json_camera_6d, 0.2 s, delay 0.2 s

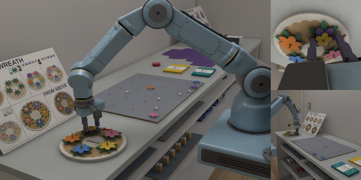R -173 135 1190, 4 94 35, 67 -29 69, 43. Base. Camera 563, -3 -94 -34
{"arm": {"position": [-0.173, 0.135, 1.190], "rotation": [-0.742, -0.208, 0.638, 0.670, -0.286, 0.686], "gripper": 0.043}, "base": [0.000, 0.000, 0.000]}

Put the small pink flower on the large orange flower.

{"arm": {"position": [-0.153, 0.104, 1.192], "rotation": [-0.735, -0.210, 0.644, 0.676, -0.284, 0.680], "gripper": 0.043}, "base": [0.000, 0.000, 0.000]}
